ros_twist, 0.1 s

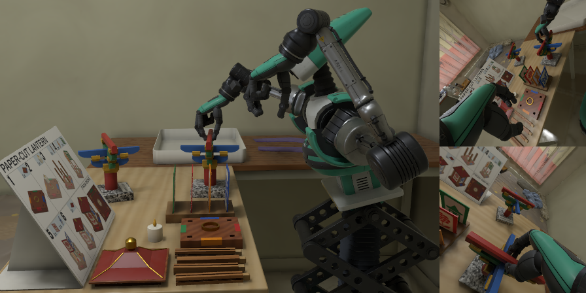R 456 -63 190, 0 0 -100, 100 -3 0, 11, tips 15 32 125, 24 57 126, 7 58 125, -9 38 59, -21 39 53. L 300 372 335, 0 0 -100, -86 50 0, 40, tips 15 -19 125, 24 -74 125, 6 -74 125, -10 -40 66, -21 -39 60. Base. Camera 392 1473 498, 2 -98 -22, -100 -2 0

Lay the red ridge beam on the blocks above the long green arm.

right_twist: {linear: {x: -0.002, y: 0.005, z: -0.010}, angular: {x: 0.00, y: 0.00, z: 0.00}}
right_gripper: {position: 0.000}
right_thumb: {thumb_x: 0.000, thumb_y: 0.000, thumb_z: 0.000}
right_index: {index_x: 0.000, index_y: 0.000, index_z: 0.000}
right_middle: {middle_x: 0.000, middle_y: 0.000, middle_z: 0.000}
right_ring: {ring_x: 0.000, ring_y: 0.000, ring_z: 0.000}
right_little: {little_x: 0.000, little_y: 0.000, little_z: 0.000}
left_twist: {linear: {x: 0.000, y: 0.000, z: 0.000}, angular: {x: 0.00, y: 0.00, z: 0.00}}
left_gripper: {position: 0.040}
left_thumb: {thumb_x: 0.000, thumb_y: 0.000, thumb_z: 0.000}
left_index: {index_x: 0.000, index_y: 0.000, index_z: 0.000}
left_middle: {middle_x: 0.000, middle_y: 0.000, middle_z: 0.000}
left_ring: {ring_x: 0.000, ring_y: 0.000, ring_z: 0.000}
left_little: {little_x: 0.000, little_y: 0.000, little_z: 0.000}
cmd_vel: {linear: {x: 0.000, y: 0.000}, angular: {z: 0.00}}
